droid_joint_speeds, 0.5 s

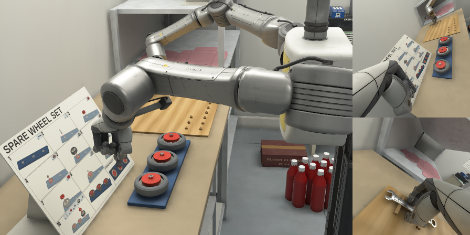R joints 88 67 -116 64 -104 70 -66, 663 -588 26, 4 -8 -100, 0 -100 8, 25, tips 15 30 134, 25 71 135, 7 72 135, -11 43 72. L joints 63 111 -58 121 123 -51 -23, 501 443 231, 0 0 -100, -71 70 0, 0, tips 23 -48 87, 19 -51 134, 7 -47 81, -11 -44 71. Torso joints 657. Base. Camera 186 1227 708, 20 -89 -41, -98 -20 -4

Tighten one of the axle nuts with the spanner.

[0.01, 0.01, 0.00, 0.01, 0.00, 0.01, 0.00, 0.91, 0.001, 0.011, 0.000, 0.000, -0.017, 0.000, 0.000, -0.017, 0.000, 0.000, 0.000, 0.000, 0.00, 0.00, 0.00, 0.00, 0.00, 0.00, 0.00, 1.00, 0.000, 0.000, 0.000, 0.000, 0.000, 0.000, 0.000, 0.000, 0.000, 0.000, 0.000, 0.000, 0.000, 0.000, 0.000, 0.000]
